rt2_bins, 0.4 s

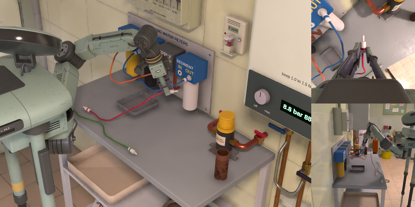R 665 -77 222, 32 -10 -94, -53 -84 -9, 15. Base. Camera -373 -1306 1190, 53 66 -54, 78 -62 0

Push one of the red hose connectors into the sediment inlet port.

0 159 165 143 121 135 185 255 128 128 128
